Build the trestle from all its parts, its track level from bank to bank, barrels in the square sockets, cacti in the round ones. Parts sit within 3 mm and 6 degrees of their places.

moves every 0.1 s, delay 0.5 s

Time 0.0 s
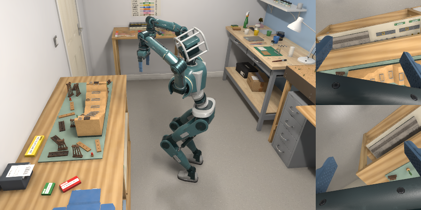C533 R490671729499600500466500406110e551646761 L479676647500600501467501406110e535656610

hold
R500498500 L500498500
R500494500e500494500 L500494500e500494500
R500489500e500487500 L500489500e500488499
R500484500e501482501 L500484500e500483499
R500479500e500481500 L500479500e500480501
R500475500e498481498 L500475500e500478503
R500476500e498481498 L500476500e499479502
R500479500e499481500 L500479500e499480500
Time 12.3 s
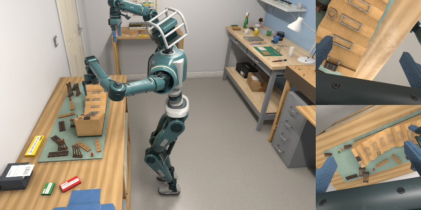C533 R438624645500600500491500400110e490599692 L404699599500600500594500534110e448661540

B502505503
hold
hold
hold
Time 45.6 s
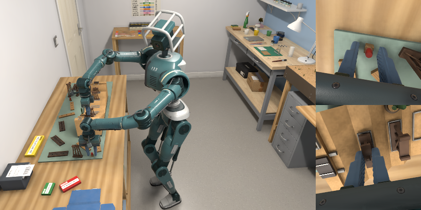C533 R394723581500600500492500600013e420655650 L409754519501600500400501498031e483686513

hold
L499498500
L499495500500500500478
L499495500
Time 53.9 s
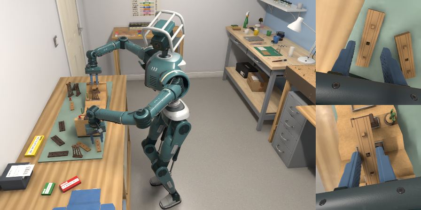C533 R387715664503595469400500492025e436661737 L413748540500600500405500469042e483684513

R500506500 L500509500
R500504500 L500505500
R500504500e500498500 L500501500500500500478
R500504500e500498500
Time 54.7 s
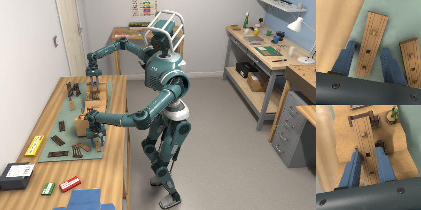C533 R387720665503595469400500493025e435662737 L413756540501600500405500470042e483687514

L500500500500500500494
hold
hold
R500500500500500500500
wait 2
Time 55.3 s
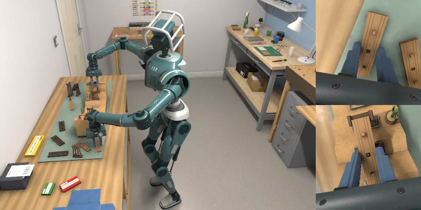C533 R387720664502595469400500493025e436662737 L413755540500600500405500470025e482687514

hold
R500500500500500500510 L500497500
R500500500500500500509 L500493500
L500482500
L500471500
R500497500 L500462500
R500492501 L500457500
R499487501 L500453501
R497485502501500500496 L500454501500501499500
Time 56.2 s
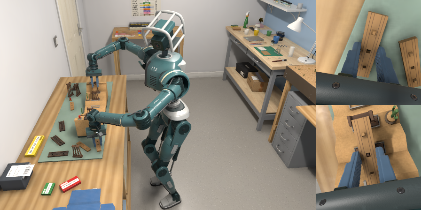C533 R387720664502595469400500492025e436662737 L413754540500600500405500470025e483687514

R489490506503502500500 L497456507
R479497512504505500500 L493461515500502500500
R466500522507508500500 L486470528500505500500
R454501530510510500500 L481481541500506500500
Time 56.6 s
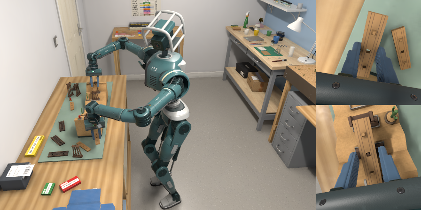C533 R387719665502595469400500492034e436662737 L413738540500600500405500470025e483680512

R448501533511511500500 L477492549500507500500
R448501534511511500500e478493470 L475497551500508500500
R451502533510510499500e479494466 L477500549500508500500
R455503530510510499500 L479501544500506501500
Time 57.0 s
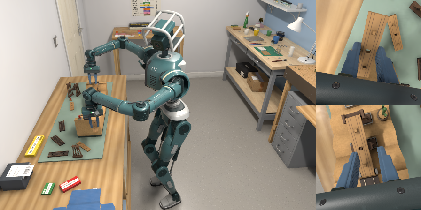C533 R382714667501596472400500496030e434660736 L412719543500600500404500472025e480672514

R463510524509508500500 L483503535501505501500
R473519517506506500500 L488507525501504500500
R483520511504504500500 L493510515500502500500
R492515505 L497510507
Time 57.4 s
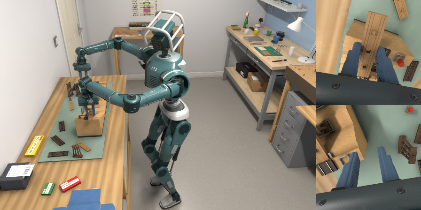C533 R360715682499599487401501513030e426658726 L402713564501600499402501483025e467669527

R498508501 L499506501
L500502500
hold
hold
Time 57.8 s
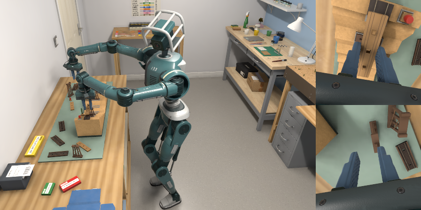C533 R344719692500600498403501525030e417661709 L395715580501600500400501491025e459669541

R500504500 L501502499500501500500
R500509500 L501504499
R500514500500500501500 L500508500
R499516500 L500510500
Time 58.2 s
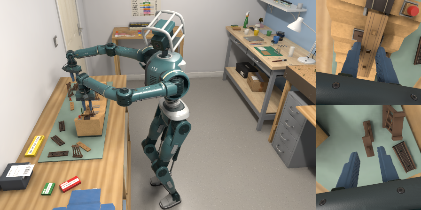C533 R342723694500600500403500526030e416663706 L394718581501600500400501491025e458670543

R500515500 L500508500
R500510499 L500505500
R500505500 L500504500
R500502500500500500479 L500504500
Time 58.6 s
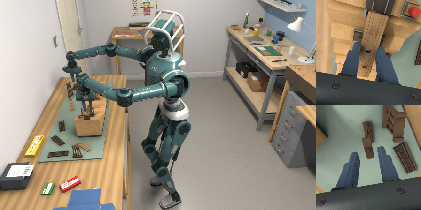C533 R342726694500600500403500526030e416664706 L394719581501600500400501492025e458670542

L500504500
L500503500
L500502500
hold
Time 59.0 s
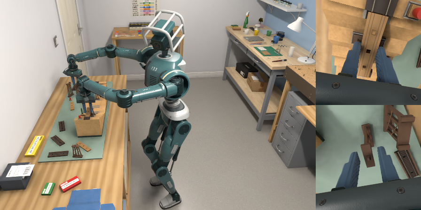C533 R342731694499600500404499526030e416667707 L394722581501600500400501492025e458672542

hold
R500500500500500500495
hold
hold
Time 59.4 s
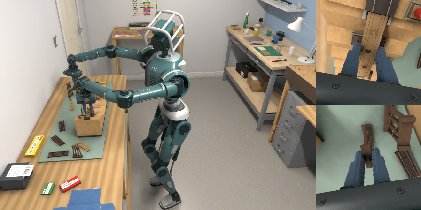C533 R342732694499600500404499526013e416667707 L394723581500600500400500492025e458673542

L500500500
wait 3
R499497500 L500500500500500500510
R499492500 L500500500500500500509
R500481499
R501471499
R502462498500501500500 L500497500
R505456494500504500500 L500492499
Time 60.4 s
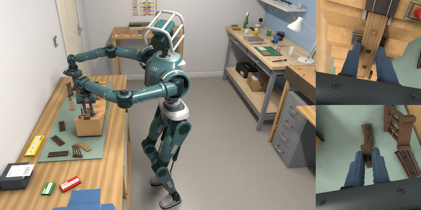C533 R342732694499600500404499526013e416667707 L394723581501600500400501492026e458673542

R513453484500510500500 L500482499
R522454473500516500500 L500475497500502500496
R530458464500522499500 L500478488498509500500
R535464457500527499500 L499485476497518501500
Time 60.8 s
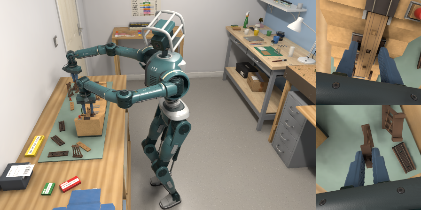C533 R342722693499600500404499526013e416663707 L394723581501600500400501492034e458673542

R538476453500529500500e508480504 L498493460495529502500
R539487452499530500500e506483501 L496498446492539503500
R540495453499530499500 L495500439491545504500
R540500453499529499500 L495500438492547505500
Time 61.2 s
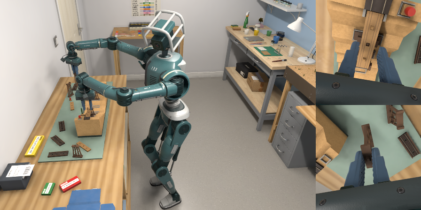C533 R349701685498600500410498544013e419653711 L394715580501600499400501495030e458669542

R538504453499529499500 L494501438493547507500
R537508454499528499500 L494504439494547508500
R533518460500524499500e497494485 L494514441495546508500
R526529469500519500500e495499486 L494524447496543508500
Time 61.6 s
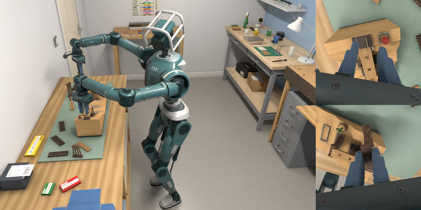C533 R366692664499600500438499578013e423644713 L393712560495600491410500543030e462666535

R516539480499513500500e493508490 L495530458497534507500
R508545491499507500500e493514495 L497531471499523505500
R503541498e494515498 L498523486499512503500
R501534500e495512498 L499512496499505501500
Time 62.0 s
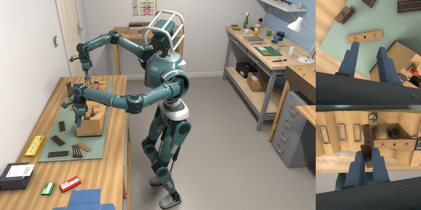C533 R383694644500600500476500597013e423641709 L390714533479597492461499592030e473667521

R500521500 L500504500
R500511500 L500501500
hold
hold
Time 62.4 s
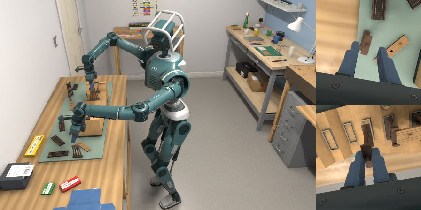C533 R389712637500600500492500600013e420643704 L388727517470595502505499600030e480675514

hold
R500502500 L500503501
R500504500 L501506502
R500504501 L501512503499501499500
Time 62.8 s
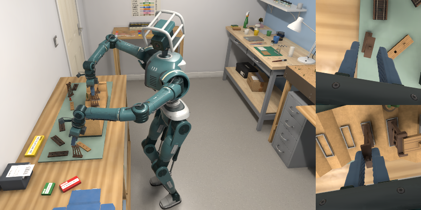C533 R389720637500600499492500600013e418647704 L388729516469595502507500600030e480676514

R500504500 L501517503
R500504500 L500517502
R500504500 L500514500
R500504500 L500508500
R500504500 L500502500500500500479
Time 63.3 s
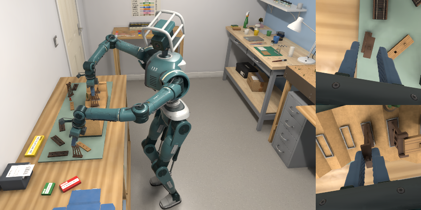C533 R389721637500600499492501600013e418648704 L388730517469595502507500600030e480677514

R500504500
R500504500
R500502500 L500500500
hold
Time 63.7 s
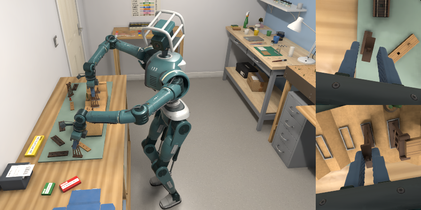C533 R389723637500600499492501600013e418648704 L388737518470595502508501600030e480680515

hold
L500500500500500500495
hold
hold
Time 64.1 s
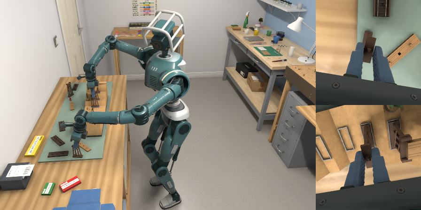C533 R389724637500600499492501600013e418649703 L388737518470595502508501600014e480680515

R500501500500500500510 L500497500
R500501500500500500509 L500493500
L500482501
R500499500 L500471502
R500496500 L500461509
R500491500 L501457519500499500500
R500484500 L502454534500498500500
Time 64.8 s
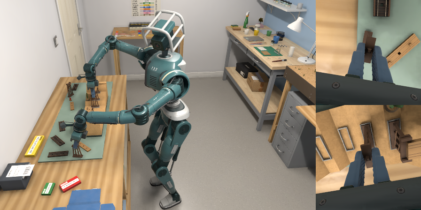C533 R389725637500600499492501600018e418649703 L388737518470595502508501600013e480680515

R499480501500500500534 L502453548
R497485502 L502454556500498499500
R494493505500501500500 L502456558500497499500
R485497512500504502500 L502462560500497500500
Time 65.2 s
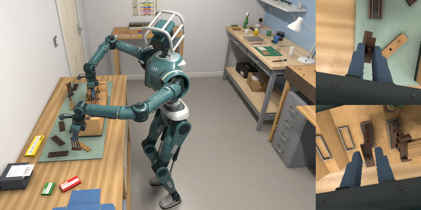C533 R389724637500600500492500600022e418649703 L388723520470595502508501600013e480675514

R474499521500506504500 L502471560501497500500
R464501530500508505500 L502483559501497500500
R457501536500510506500 L502493559500497500500
R454500539501511507500e503503510 L501498559500497499500
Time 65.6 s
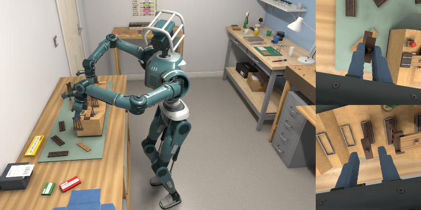C533 R389717638500600499492501600036e419646704 L389702542470595500504501600013e477665517

R454500540501511507500e502501506 L501501559500498499500
R454500540502511507500e500505503 L502507559500498500500
R454500539502511508500e498507500 L502515557500497501500
R454500539502510507500 L501526548501497500500
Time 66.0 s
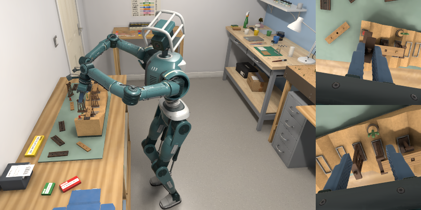C533 R376716648494600500503501600056e420648709 L390691568469595498499501600013e469658526

R453499540502510507500 L501537539
R455500537503510507500 L500543523500499500500
R459500534503510506500 L500544511
R470502525502507505500 L500539503
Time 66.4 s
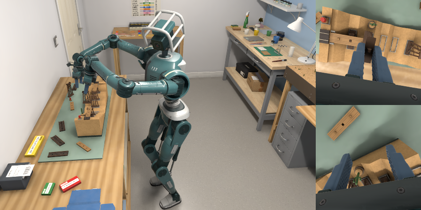C533 R355716666484599503520500598056e421650712 L391693594470595496495502600013e460655541

R480505516501504504500 L500533501
R490507508501502502500 L500521500
R496508502501501501500 L501510500
R499505500 L500503499
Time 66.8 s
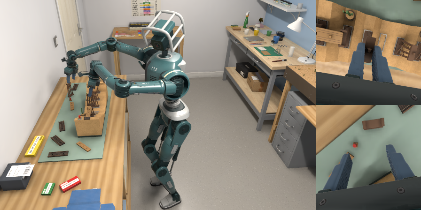C533 R335716683475596510535500594056e418654708 L392709609470595496492502600013e455662552

R500502499
hold
R500500500
R500500500 L500500500
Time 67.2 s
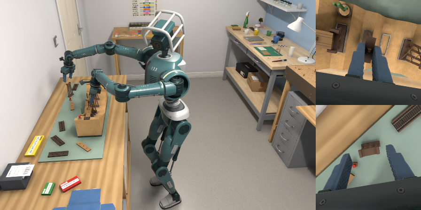C533 R327719690472595513541500591056e415659702 L392722609470595496492502600013e454669552

R501504500 L501502500
R501508499499500501500 L501504500
R501513499 L500504500
R501516499 L500504500
R500514500 L500504500
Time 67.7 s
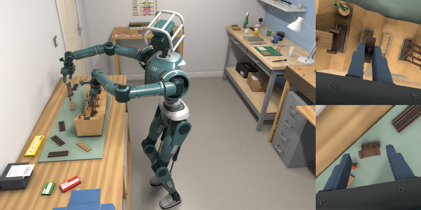C533 R327720690472595513541500591056e415660702 L392722609470595496492502600013e454670551

R500509500 L500504500
R501505500 L500503500
R500502500500500501478 L500503500
L500505500
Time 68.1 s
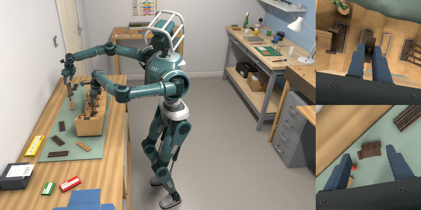C533 R328724690471595512541501591056e415661703 L392724609470595496492502600013e454670551

R500500500 L500506500
hold
hold
hold
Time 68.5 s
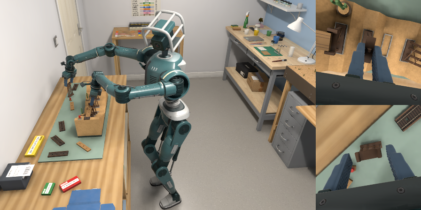C533 R328727690471595512541501591056e415663703 L392725609470595496492502600013e454671551

R500500500500500499494
hold
hold
hold
R500497499 L500502500500500500510
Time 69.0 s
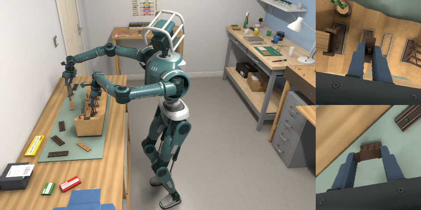C533 R328727690470595512541501591039e415663704 L392726609469595496492502600013e454672551

R501493498500501500500 L500502500500500500509
R506483493500504500500
R513472486500507500500 L500499500
R524462475500511500500 L501495500
R532456465500516500500 L500490499
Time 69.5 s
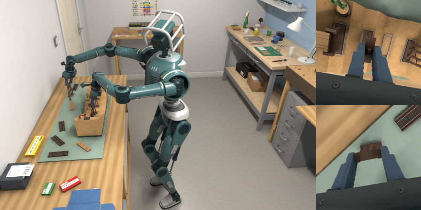C533 R328727690471595512541501591039e415663703 L392726609469595496492502600013e454672551

R537454460500519500500 L500481499
R540455457500520499500 L500472497500500499520
R540461457500520499500 L500472489500503498500
R541469456500520499500 L499477478500507497500
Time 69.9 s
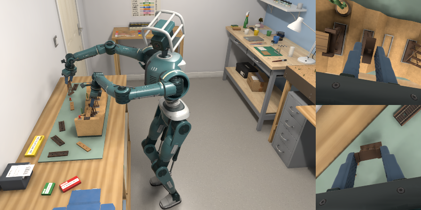C533 R331720686472595514547501589039e416658705 L392727609470595496492502600022e454672551

R541481455500520499500 L498487463500512496500
R541491455500520499500 L498495450500515494500
R541497455499520499500 L498499443500517493500
R541499455499520500500 L497500440499519493500
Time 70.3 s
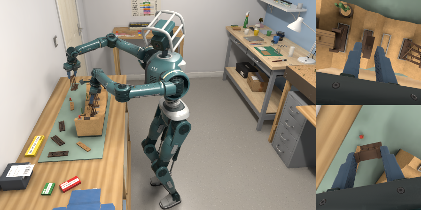C533 R347700669476595521568501573039e419644703 L392719609470595496493502600026e455668551

R540500456500520500500 L498501440498519493500
R540501457500519499500 L498501438497519493500
R533505465499516499500 L498502439497519493500
R525510473499512500500 L498504441497519493500
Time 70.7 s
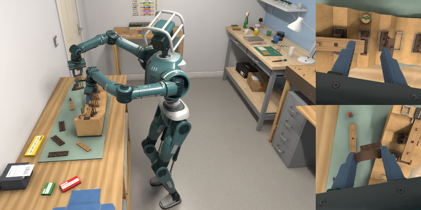C533 R365691650484595527587501549039e420636694 L391712593477597500509502600042e459665541

R515521484500507500500 L497512447496517494500
R507532493500504499500 L498522457496514496500
R501540498 L499535474497508498500
R500543500499500500500 L499543487498504499500
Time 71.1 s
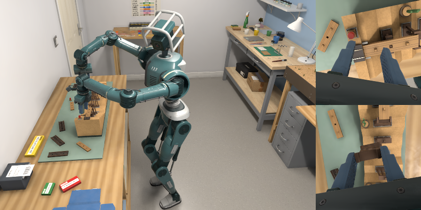C533 R383691631493595530598501521039e421634681 L390712566489599504537501593042e464666532

R501539500 L499547495
R500532500 L499547499
R500521500 L500542500
R500510500 L500534500500500500500
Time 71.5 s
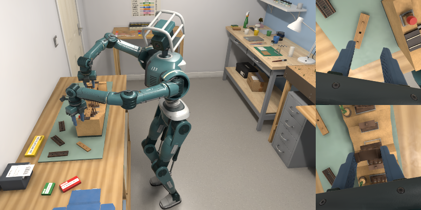C533 R390700623497595531600500508039e419637675 L389717543499600501559499580042e464667531

R500503500 L500522500
L500511500
L500504500
hold
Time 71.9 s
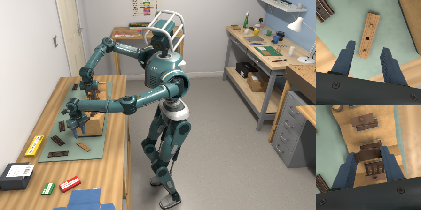C533 R390717623497595530600500508039e416644674 L389738539500600500562500578042e464677532

hold
R500502502 L499502501
R500504503 L499505502500501499500
R500506502 L499509502
